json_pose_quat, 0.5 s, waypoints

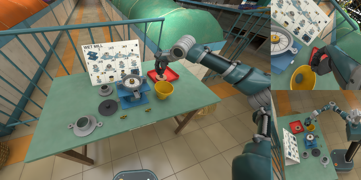R 620 -186 194, 0 0 -100, 97 25 0, 21, tips 15 27 124, 24 63 126, 7 64 125, -10 42 56, -22 42 51. Base. Head -3 47. Camera 133 -9 569, 67 -4 -74, -6 -100 0
{"arm": {"position": [0.620, -0.186, 0.194], "rotation": [0.002, 0.611, 0.792, 0.001], "gripper": 0.021, "thumb": [0.015, 0.027, 0.124], "index": [0.024, 0.063, 0.126], "middle": [0.007, 0.064, 0.125], "ring": [-0.010, 0.042, 0.056], "little": [-0.022, 0.042, 0.051]}, "base": [0.000, 0.000, 0.000], "head": [-0.060, 0.828]}

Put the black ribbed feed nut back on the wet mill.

{"arm": {"position": [0.597, -0.065, 0.214], "rotation": [0.000, 0.606, 0.795, 0.000], "gripper": 0.006, "thumb": [0.017, 0.043, 0.120], "index": [0.023, 0.054, 0.122], "middle": [0.006, 0.056, 0.122], "ring": [-0.011, 0.042, 0.056]}, "head": [-0.062, 0.827]}
